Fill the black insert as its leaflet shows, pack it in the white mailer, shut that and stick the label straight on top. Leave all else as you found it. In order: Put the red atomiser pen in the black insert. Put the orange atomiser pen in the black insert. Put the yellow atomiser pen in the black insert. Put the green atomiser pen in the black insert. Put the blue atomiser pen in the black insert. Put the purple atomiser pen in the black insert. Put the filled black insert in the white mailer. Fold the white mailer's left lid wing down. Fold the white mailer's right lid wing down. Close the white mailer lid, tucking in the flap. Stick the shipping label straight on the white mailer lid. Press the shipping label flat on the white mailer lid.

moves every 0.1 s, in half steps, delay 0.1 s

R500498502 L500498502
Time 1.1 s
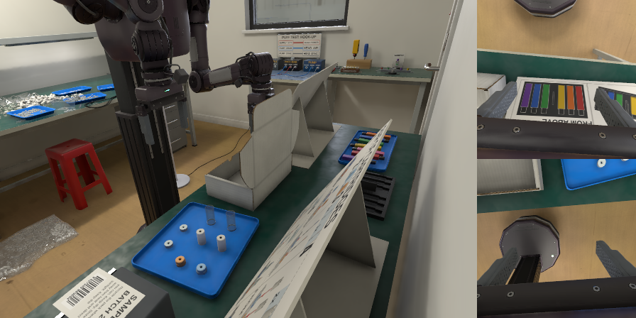C527 R450564409500600500445500417110e396447389 L516588475500600500555500583110e457556539

R500494502 L500494502
R499482504e504484501 L499484504e502484498
R499468504e506468499 L499470504e502468498
R499456504e504460501 L499456504e501458496
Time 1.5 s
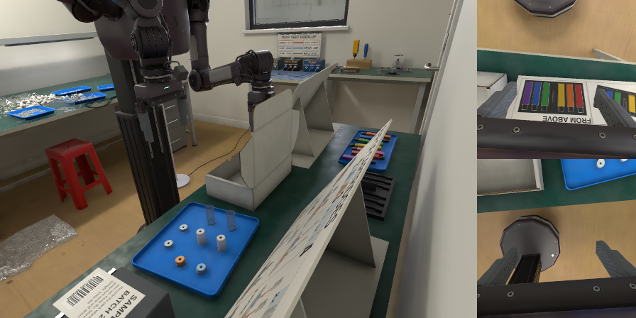C527 R451561409500600500445500417110e396444389 L516585475500600500555500583110e457552539

R499498504e506498499 L499498504e502494498
Re504520499 Le504518499
hold
hold
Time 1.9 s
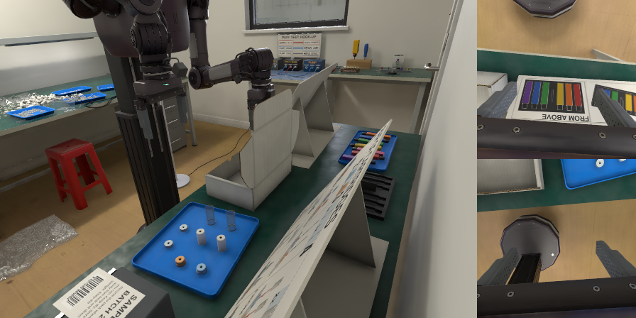C527 R451561409500600500445500417110e396444389 L516585475500600500555500583110e458552540

R497498504
hold
L501500504500500500500
L508504510498498498500
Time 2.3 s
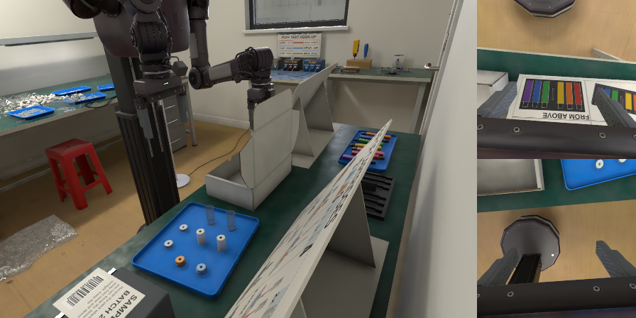C527 R450560409500600500445500417110e396444389 L516585475500600501555499583110e458552540

L518510522499496494500
L528516536500496492500
L539520550498494487500e502502533
L551522563497492481500e504502545
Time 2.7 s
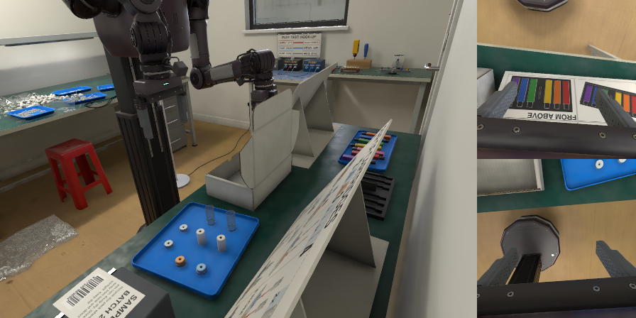C527 R451561409500600500445500417110e396444389 L523588482507600500552496585110e458553546

L559522574498492479500e507500560
L565516586499492475500e509498569
L570508595497494473500
L571500599495498471500
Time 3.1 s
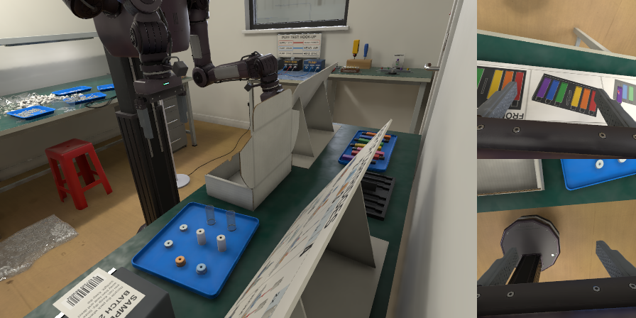C527 R451561409500600500445500417110e396444389 L537592501525597499545489588110e459552561

L571488601495502471500e515476594
L567474598495508471500e521468595
L560462591495512473500e522458598
L550450579497518475500e522450598
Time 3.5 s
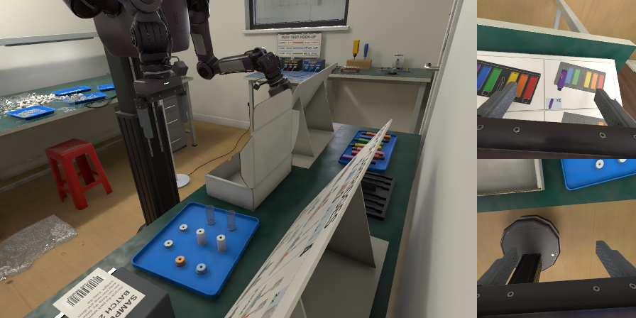C527 R451560409500600500445500417110e396444389 L552587522546589494547482587110e463545583

L537442562496524479500e525440594
L522438547497528485500e530434587
L506434532498532489500e534426578
L494434521501536496500e538420570
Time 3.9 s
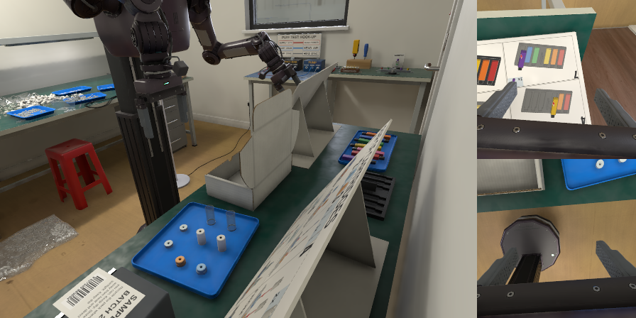C527 R451560409500600500445500417110e396444389 L558573533554582481562477575110e468530603

L485432513504542501500e544416559
L484424509506544501500e546414549
L485416503508546500500e546416537
L484416497510548500500e548420525
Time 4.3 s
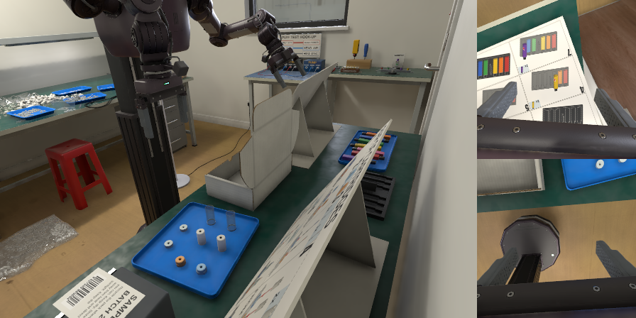C527 R451560409500600500445500417110e396444389 L555556535546583467583474549110e477511615

L479422492512544500500e546426517
L472428489512542502500e545430509
L466438483511538504500e542436504
L463446483511534504500e539444499
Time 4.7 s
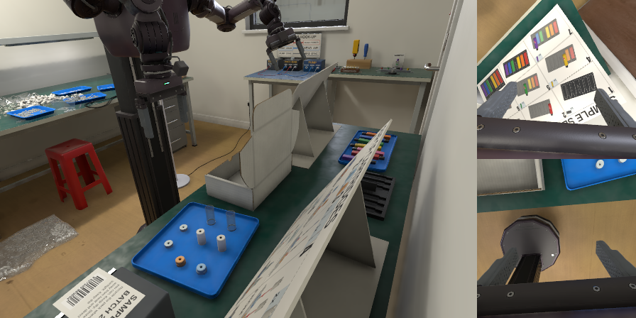C527 R451560409500600500445500417110e396444389 L549541532532587462595473518110e486496617

L464454485509530504500e531452498
L466464487509526506500e529458495
L470470488507522505500
L475478491506516503500
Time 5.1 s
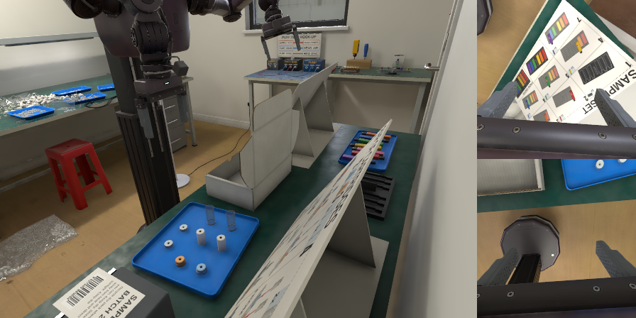C527 R451560409500600500445500417110e396444389 L542533529521590463597476496110e492488616

L481484494504510503500
L488490498502506502500
hold
hold
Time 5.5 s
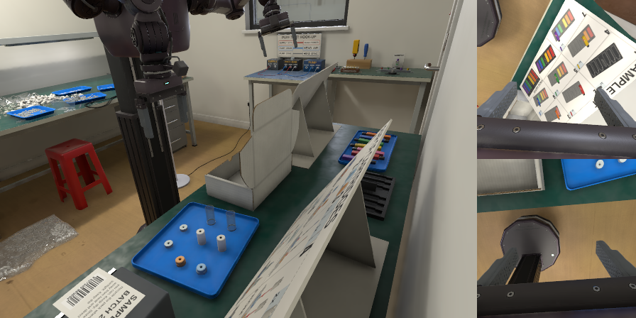C527 R451560409500600500445500417110e396444389 L540531528518591463597477491110e494486615

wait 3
L496498499
hold
L496498501
hold
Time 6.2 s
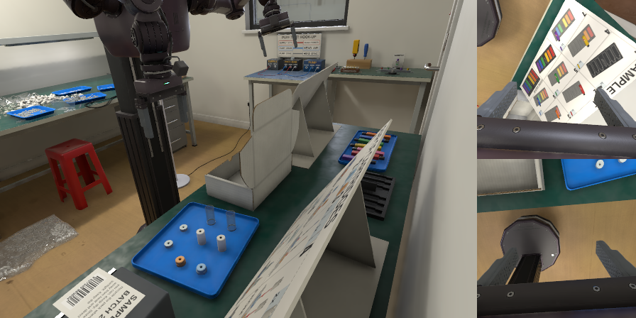C527 R451560409500600500445500417110e396444389 L539531528518591463597477491110e494487615

hold
hold
B505500496
B513499489
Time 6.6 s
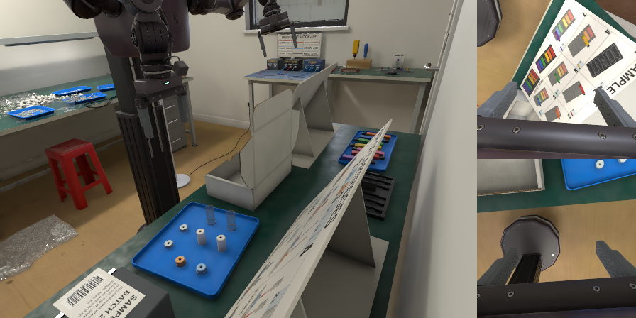C527 R450560409500600500444500417110e396444389 L540530528518591463597477490110e495487615

B521498482
B528497476
B535496471
B540495466
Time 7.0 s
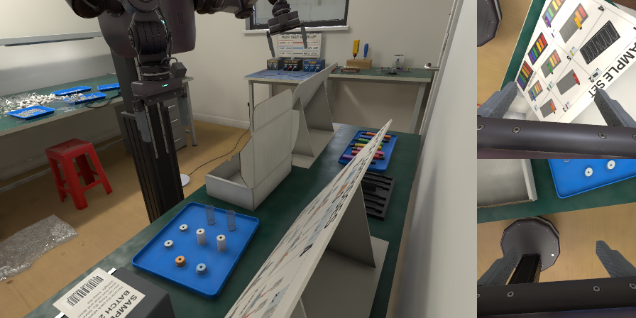C527 R453560399500600500439500421110e397444383 L550531511515591462596477483110e511486601

B545494461
B548494458
B550494457
B551494457
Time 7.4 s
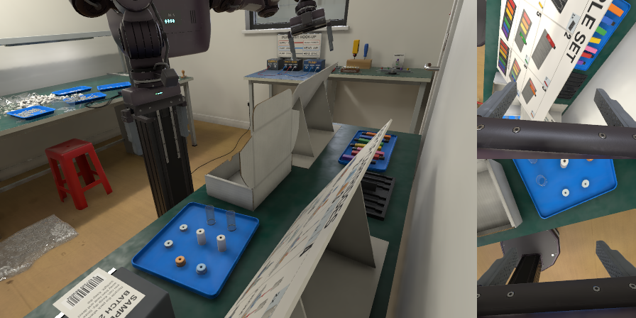C527 R454560380500600500429500430110e396444371 L564531479510591461593477471110e537486573

B550494457
B548494458
B545494461
B541495465
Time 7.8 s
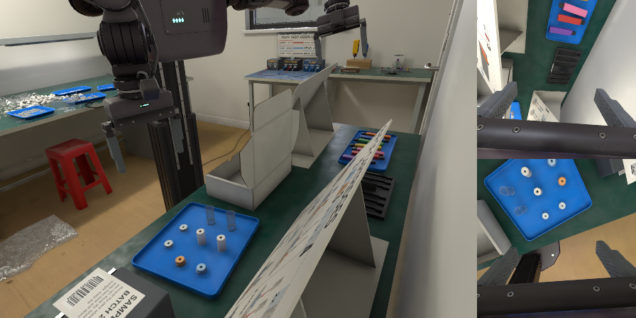C527 R452560361500600500421500439110e394444360 L575531444505591460589477459110e560487542

B535496470
B529497475
B522498482
B513499489
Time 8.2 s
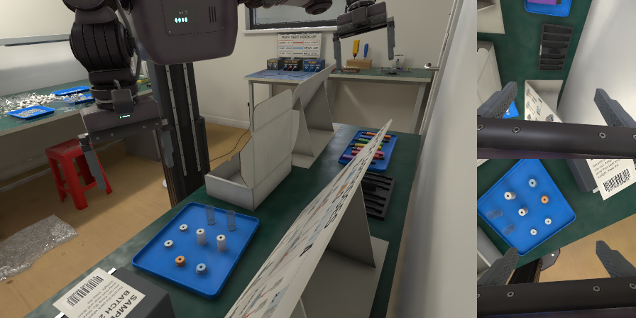C527 R450561349500600500416500446110e392444353 L579531423502591459585477453110e572487521

B505500495
hold
hold
hold
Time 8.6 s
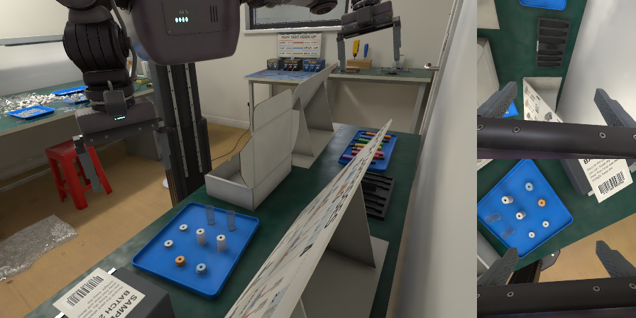C527 R449560349500600500416500447110e391444353 L579530422502591459585477452110e573487519

hold
hold
hold
hold
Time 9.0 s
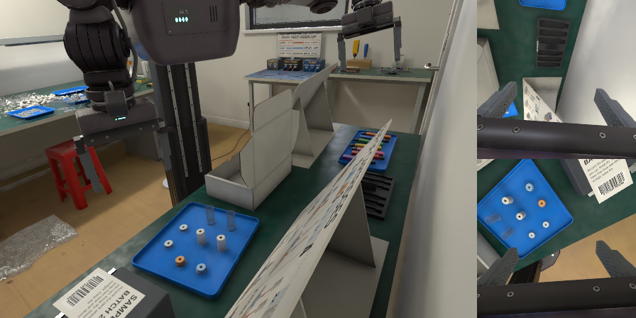C527 R450561348500600500416500446110e392444352 L579531421501591459585477452110e573487519

hold
L506520513504500501500
L516546521510500500500
L525568531514500501500
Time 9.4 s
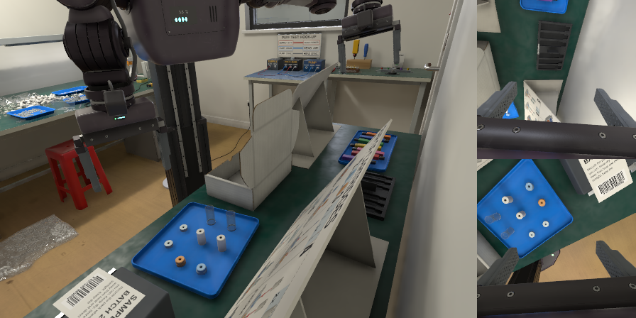C527 R450560348500600500415500447110e392444353 L581536423501593463585479451110e573487520

L529582540518500499500
L530590544520500500500
L532592545520500500500
L532592545520500500500e510494488
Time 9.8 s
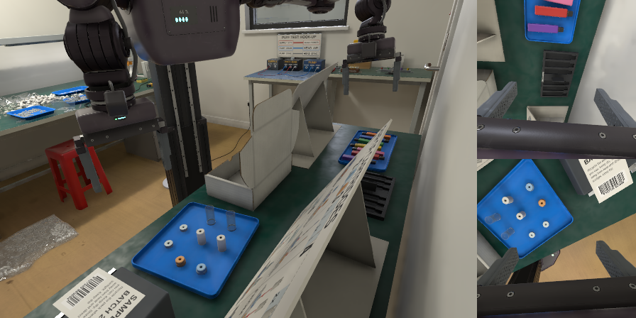C527 R450560348500600500416500446110e392444353 L589556432501597477585487448110e573487519

L533592543520500500500e519488475
L533592539520500500500e525474466
L530594536520500500500e536458450
R498500500 L527584531518498499500e541442432
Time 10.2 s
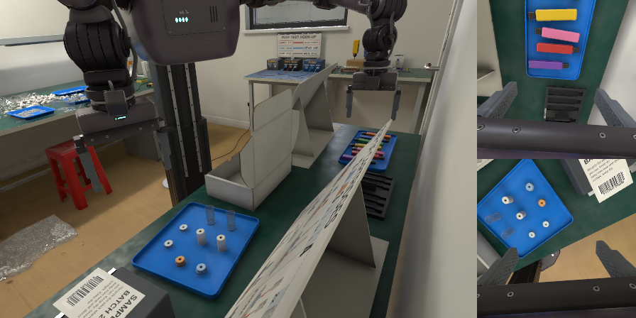C527 R450560348500600500416500447110e392444353 L596577441500600493585496447110e578481512

Re507498497 L521574526514498499500e540436420
L512564514506500499500e531448422
L505554507e522466429
L499550506500500500500e517478432
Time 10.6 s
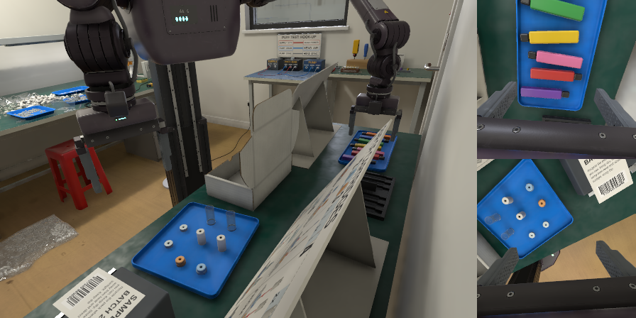C527 R450561348500600500416500446110e392444353 L600593444500600500585500447110e585470496

L498540502e513492441
L496522501e508500469
L496506501e503498484
Le501498492
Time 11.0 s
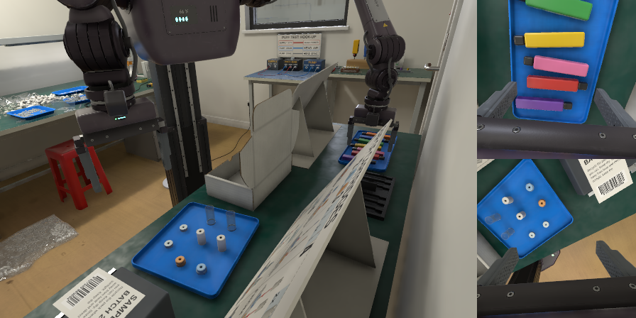C527 R450560348500600500416500446110e392444353 L600599445500600500585500447110e587469488

hold
hold
hold
L502496502
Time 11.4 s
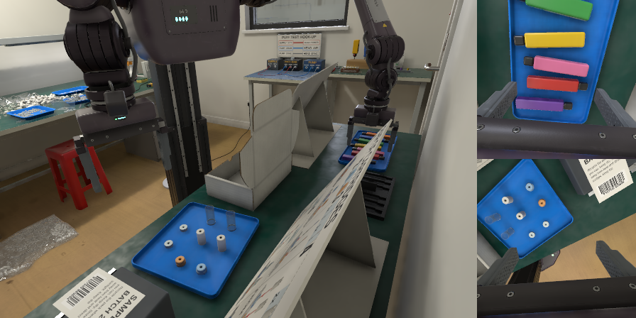C527 R450560348500600500416500447110e392444352 L600599445500600500585500447110e587469488

L507494505500498498500
L512492510501498496500
L517488517501496494500
L524484523501494494500
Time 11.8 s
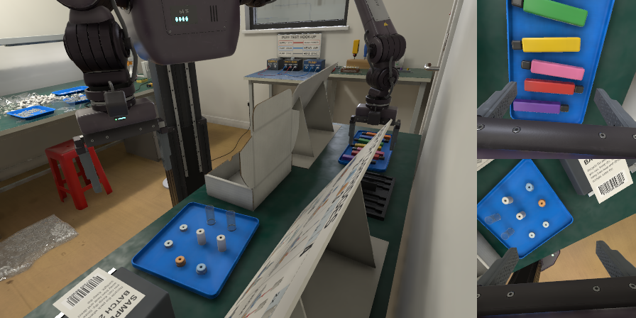C527 R450561348500600500416500446110e392444352 L603598447502600501586498449110e586469491

L528482526501494494500e495494517
L529482532501494492500e495494517
L528482534501492492500
L526484535503490494500
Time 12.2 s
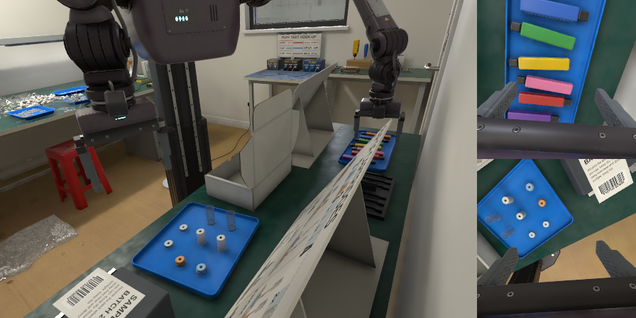C527 R450560348500600500416500447110e392443352 L610594453507600502588494453110e584468498

L522488537503492494500
L516490534501492496500
L509494530500492498500e488516530
L501498525500494498500e489524528
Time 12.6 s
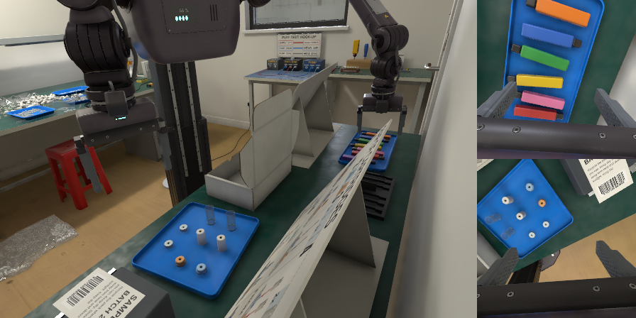C527 R450560348500600500416500446110e392444352 L614593460510599503591493459110e582470505

L494502519500496500500e489530526
L486506510500498502500e490536522
L482512501499498504500e492544519
L477514492499500504500e493546515
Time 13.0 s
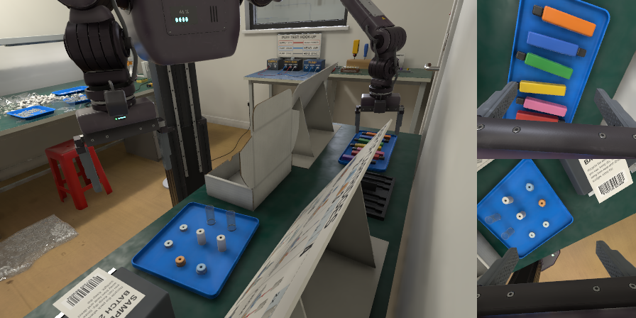C527 R450560348500600500416500447110e392444353 L612595462508600503592494461110e580477510

L474514485499504506500e492546513
Re502502498 L474512477499506506500e495546503
L473510470499508504500e499540496
L473510460497510504500
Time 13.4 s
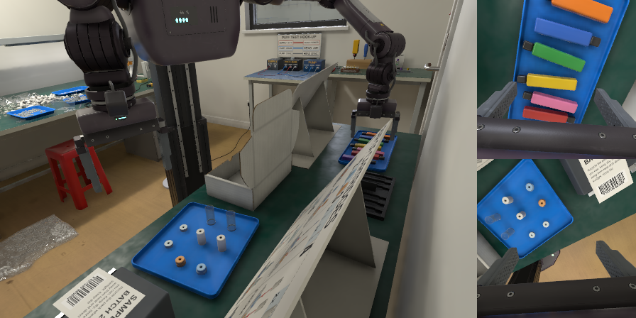C527 R450560348500600500416500446110e392444352 L607598457504600502590497458110e579485510

L473510462497510506500
L478506467499508504500e503532486
L482502468500508502500e506524481
L483500470498508502500
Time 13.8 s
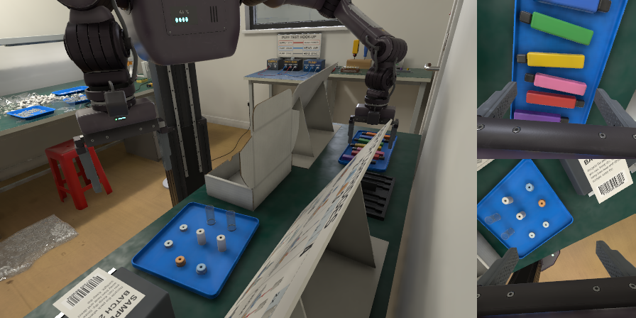C527 R450560348500600500416500446110e392444353 L602600449501600501587500451110e579491508

L486500477498508502500
L487500481500506502500
L492498486500504500500
hold
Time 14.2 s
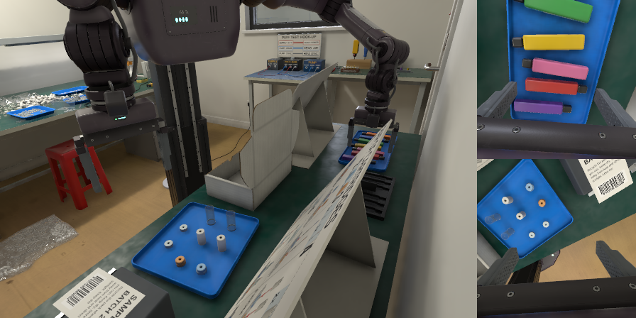C527 R450560348500600500416500447110e392444353 L600600444500600500585500447110e579495506

L498498500
hold
L498498502
hold
L498502502
L498510502
L498518502
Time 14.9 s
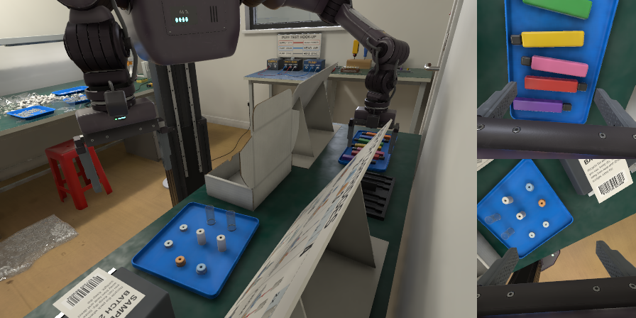C527 R450560348500600500416500447110e392444353 L600601444500600500585500447110e579495506

L498522502
L496518501
L498508502
hold
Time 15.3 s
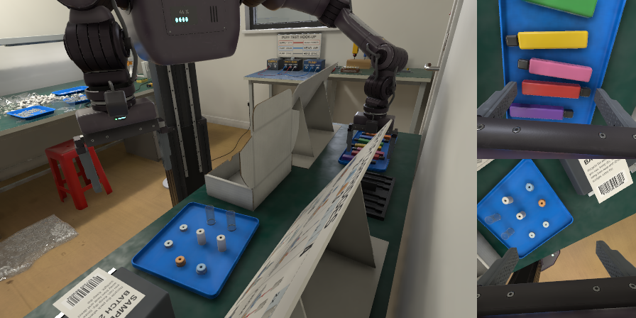C527 R450560348500600500416500447110e392444353 L600605444500600500585500447110e579498505

hold
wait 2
L498498502500502500491
hold
hold
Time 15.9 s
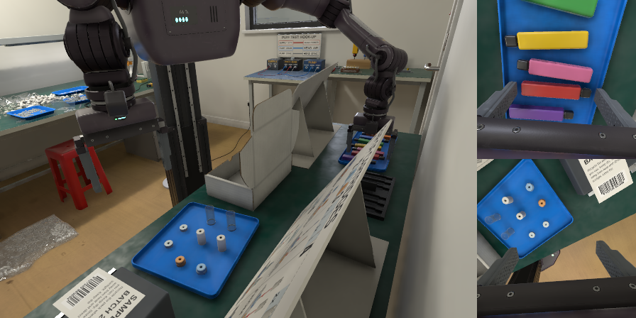C527 R450560348500600500416500447110e392444353 L600605444500600500584500446110e579498505

hold
hold
L498498502500500500491
hold
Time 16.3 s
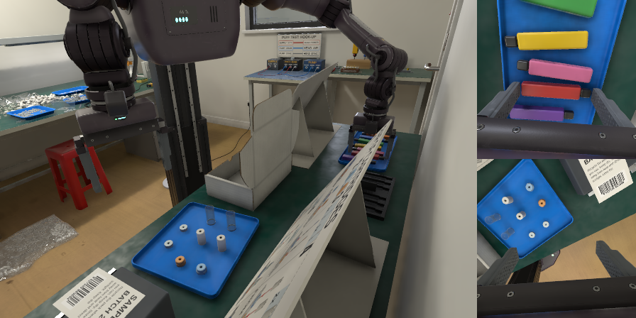C527 R450560348500600500416500447110e392444353 L600605444500600500584500446100e579498505

hold
L498492500
L498470500500498500491
L494454489
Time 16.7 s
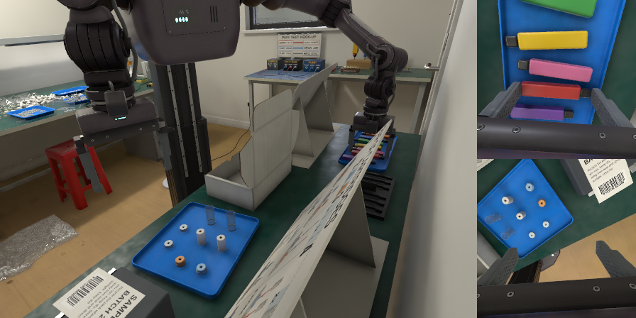C527 R450560348500600500416500447110e392444353 L600603444500600500585500447099e579496505

L485454459498502502500
L475464426496502501500e507530465
L468480400496502501500
L465494392496504501500
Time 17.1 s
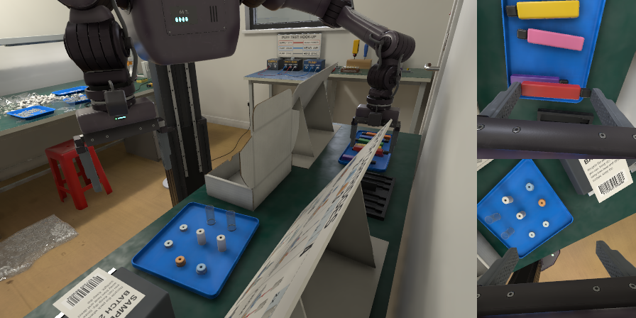C527 R450560348500600500416500447110e392444352 L595595429499600497584500446099e580501499

L469502405496502501500
L478508433496502501500e501532443
L486522465e503512464
L494526489
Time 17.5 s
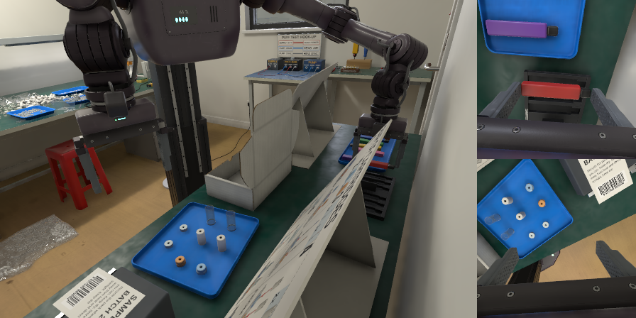C527 R450561348500600500416500446110e392444353 L591598413498600495583499444099e581509487

L496516497
L498504502
hold
hold
L500510502
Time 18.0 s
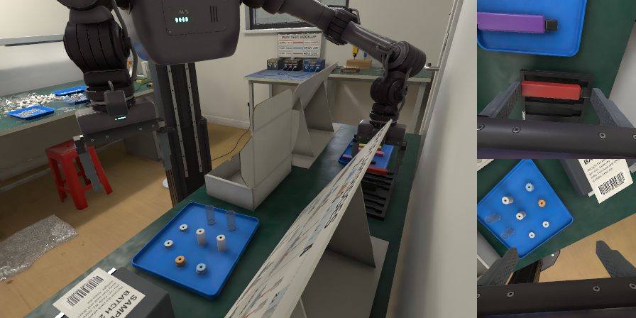C527 R450560348500600500416500447110e392444353 L590600413498600495583499444099e580510486

L500520502500502498500
L500516502
L499506504
L497502506
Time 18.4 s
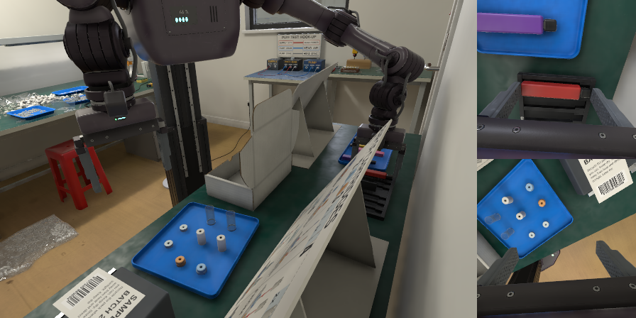C527 R450560348500600500416500447110e392444353 L591604413498600495582499443099e580511486

L497502506
L497500506
L499500506
L499504504504500499500
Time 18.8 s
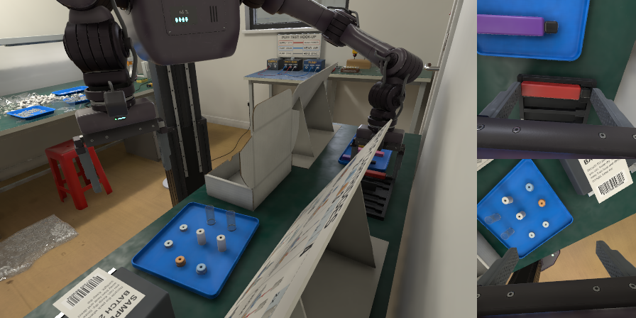C527 R450561348500600500416500447110e392444353 L591604414498600495583499444099e580511487

L498506500511500496500
hold
hold
hold
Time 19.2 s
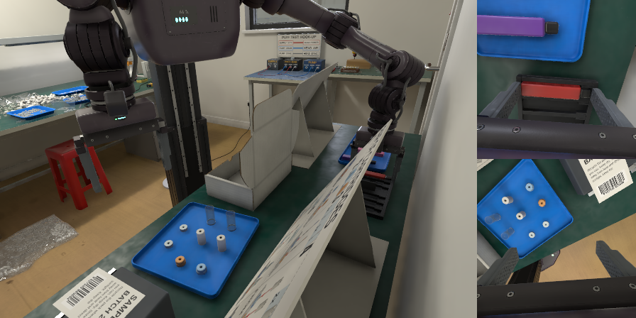C527 R450561348500600500416500446110e392444353 L591605414500600500583500443099e579513483

hold
L500500502500500500511
hold
L498498500
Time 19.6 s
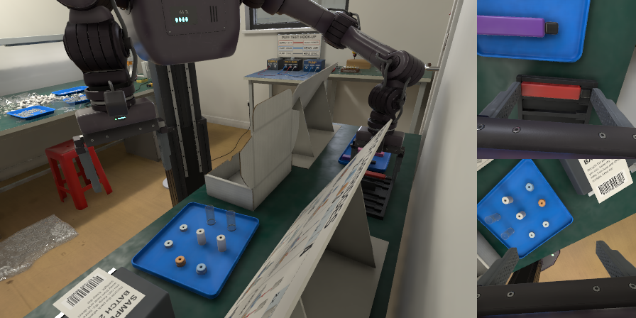C527 R450560348500600500416500446110e392444353 L591605414500600500583500444099e579513483

hold
hold
hold
L499488504
